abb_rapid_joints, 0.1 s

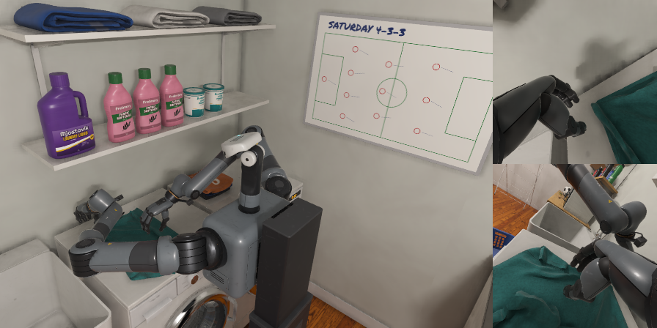R joints 107 58 -113 122 97 -6 6, 496 48 117, 2 24 -97, 29 93 23, 40, tips 17 18 124, 26 75 125, 6 75 125, -15 75 121. L joints 66 56 -73 89 40 -53 71, 742 189 108, 17 -2 -98, -98 -9 -17, 41, tips 16 -18 123, 26 -76 125, 6 -76 125, -15 -76 121. Torso joints 641. Base. Camera -490 715 1013, 55 -70 -45, -77 -64 6
T_ROB_R: MoveAbsJ [107.0,57.6,-113.2,121.6,97.1,-5.9,5.8], vmax, fine, tool0;
T_ROB_R: g_MoveTo 40.1;
T_ROB_R: Set_thumb [17.0,18.3,123.9];
T_ROB_R: Set_index [26.1,75.3,124.7];
T_ROB_R: Set_middle [5.6,74.7,124.9];
T_ROB_R: Set_ring [-15.1,75.0,120.9];
T_ROB_L: MoveAbsJ [66.3,56.1,-72.6,89.5,39.9,-53.3,71.2], vmax, fine, tool0;
T_ROB_L: g_MoveTo 41.3;
T_ROB_L: Set_thumb [16.3,-18.1,123.4];
T_ROB_L: Set_index [26.2,-75.7,124.8];
T_ROB_L: Set_middle [5.6,-76.1,124.7];
T_ROB_L: Set_ring [-15.2,-76.1,121.1];
Set_torso [640.7];
Set_base [0.0,0.0,0.0];

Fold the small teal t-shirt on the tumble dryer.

T_ROB_R: MoveAbsJ [101.0,52.1,-109.3,119.4,80.3,-6.4,17.6], vmax, fine, tool0;
T_ROB_R: g_MoveTo 40.2;
T_ROB_R: Set_thumb [17.0,18.1,123.9];
T_ROB_R: Set_index [25.7,75.4,124.7];
T_ROB_R: Set_ring [-14.7,74.8,120.9];
T_ROB_L: MoveAbsJ [67.1,50.9,-73.7,83.8,36.9,-56.3,75.5], vmax, fine, tool0;
T_ROB_L: Set_thumb [16.4,-18.0,123.4];
T_ROB_L: Set_index [26.1,-75.8,124.8];
T_ROB_L: Set_middle [5.6,-76.2,124.6];
T_ROB_L: Set_ring [-15.1,-76.3,121.1];
Set_torso [641.8];
